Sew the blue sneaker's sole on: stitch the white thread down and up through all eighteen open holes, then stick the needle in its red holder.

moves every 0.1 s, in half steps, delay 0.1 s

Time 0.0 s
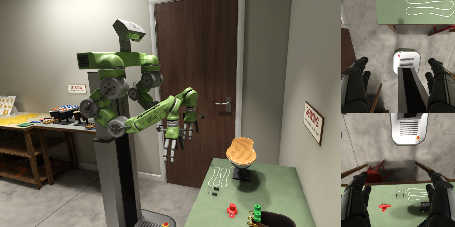C514 R499614494500600500539500592126t518426647i518574647m482574647r482426647e429579509 L527614560500600500461500408126t518574647i518426647m482426647r482574647e467579600

R498500501 L498500501
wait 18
B495500500
B483499500
B468499499
B456498499
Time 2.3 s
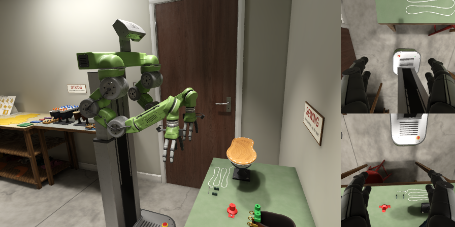C514 R496615495499600500539500592126t518426647i518574647m482574647r482426647e422579512 L524615561499600500461500408126t518574647i518426647m482426647r482574647e460579603

B448498499
B447498499
B453499499
B465499499
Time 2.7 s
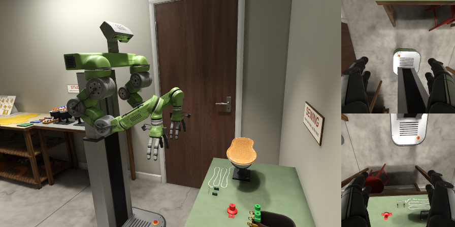C514 R472614504501600500540500592126t518426647i518574647m482574647r482426647e402579519 L501614570500600500460500408126t518574647i518426647m482426647r482574647e440579611

B480499500
hold
hold
hold
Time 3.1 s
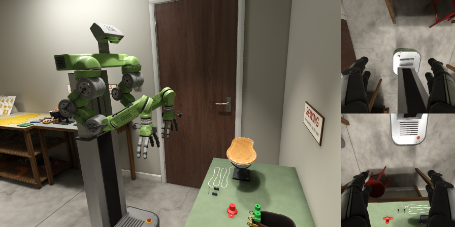C514 R467614506500600500540500592126t518426647i518574647m482574647r482426647e398580521 L495615572500600500460500408126t518574647i518426647m482426647r482574647e436579612

L498498501
hold
hold
hold
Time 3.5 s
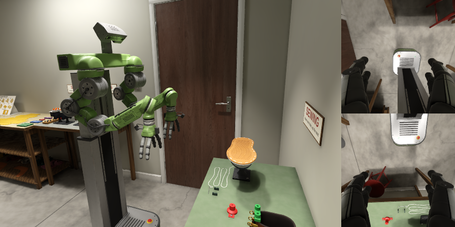C514 R468614506500600500540500592126t518426647i518574647m482574647r482426647e397579521 L496614572500600500460500408126t518574647i518426647m482426647r482574647e436579612

R502500499
hold
hold
R502506475488496499500t500505500i500495500m500495500r500505500 L515510517508496494500t500495500i500505500m500505500r500495500
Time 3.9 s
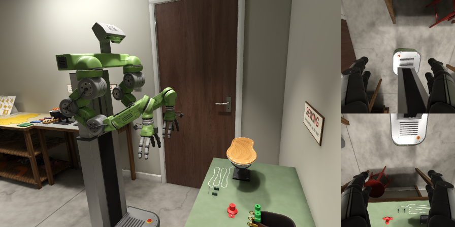C514 R468614506500600500540500592126t518426647i518574647m482574647r482426647e397579521 L496614572500600500460500408126t518574647i518426647m482426647r482574647e436579612

R502512446475492498500t500510500i500490500m500490500r500510500 L531520539516492486500t500489500i500511500m500511500r500489500
R505512414459488497500t500511500i500489500m500489500r500511500 L551530563524488476500t500488500i500512500m500512500r500488500
R512508391447484496500t500509500i500489500m500489500r500511500 L567534579533486467500t500491500i500511500m500511500r500489500
R518496382440482494500t500507500i500489500m500489500r500511500 L578530588538484463500t500494500i500511500m500511500r500489500
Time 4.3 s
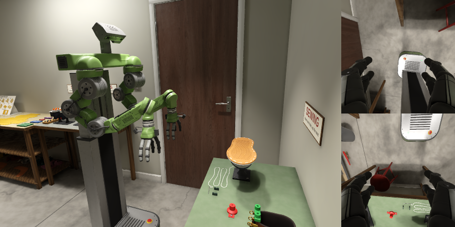C514 R469617488503596473532524592106t518439647i518561647m482561647r482439647e398586521 L507621585515597518470521407105t518561647i518440647m482440647r482560647e436585612

R525482381438482493500t500505500i500489500m500489500r500511500 L584520587536484459500t500495500i500511500m500511500r500489500
R530464387437482492500t500505500i500489500m500489500r500511500 L587506583536486455500t500495500i500511500m500511500r500489500
R533446395436482490500t500506499i500489498m500489498r500511498 L589492580536488448500t500493500i500511498m500511498r500489498
R539430407433480489500t500508500i500489494m500489494r500511494 L592478572533490443500t500492500i500511493m500511493r500489493
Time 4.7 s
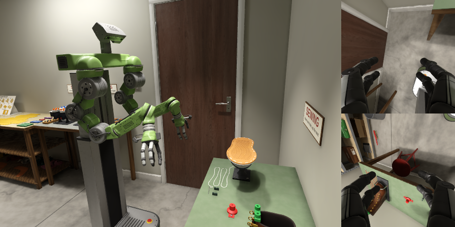C514 R476609462514575435523561576085t518446647i518547647m482547647r482453647e399593521 L526622604540580545492552415084t518553647i518453646m482453646r482547646e437594612

R542418419433480489500t500509500i500488488m500488488r500512488e494516501 L595464562530494440500t500491499i500512487m500512487r500488487e498524501
R545406435435478488500t500509497i500488486m500488486r500512486 L596452546526502437500t500491497i500512486m500512486r500488486
R546398451435476488500t500509494i500489490m500489490r500511490 L595442529523508435500t500491493i500511491m500511491r500489491
R546390466435476488500t500509490i500490495m500490495r500510495 L593434510517514435500t500491490i500511496m500511496r500489496
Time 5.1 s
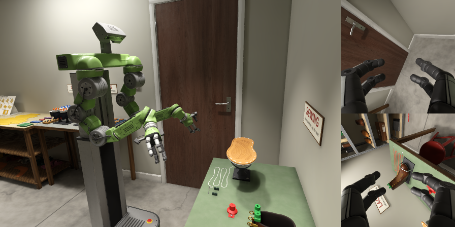C514 R485592448528542414519586548059t518457645i518532633m482532633r482468633e399597521 L545614614564551557515564425058t518543645i518468633m482468633r482532633e438599611

R546386481436476490500t500511488i500491499m500491499r500509499e498508501 L589428492512520435500t500489487i500510499m500510499r500490499e507530497
R547384498436476490500t500510490i500488499m500488499r500512499 L581424474507528438500t500490491i500512500m500512500r500488500
R544384515437474492500t500509494i500495500m500495500r500505500 L574422460503536439500t500492495i500505500m500505500r500495500
R542382529438474493500t500508498i500495500m500495500r500505500 L565420446498542444500t500494499i500505500m500505500r500495500
